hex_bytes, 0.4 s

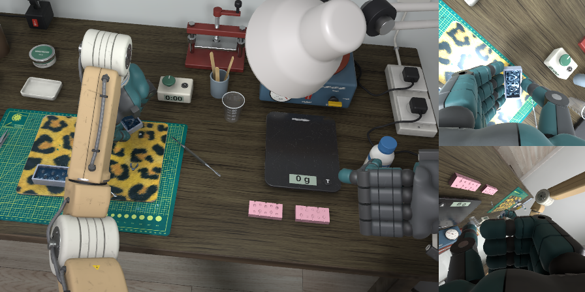R 245 676 413, -90 37 24, -41 -54 -74, 41, tips 0 -96 181, 43 -29 118, 14 -29 118, -14 -29 118, -43 -29 118. L -187 776 673, -6 95 31, 79 -15 59, 35, tips 0 34 180, 43 -27 184, 14 -27 184, -14 -27 184, -43 -27 184. Camera 855, 3 80 60, 100 -4 0

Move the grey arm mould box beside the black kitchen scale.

800800801800800800BC68008008008008008008008008008008008008008008007E581C7DD7CB8319C0DED800800800800800800800800800800800800800800800
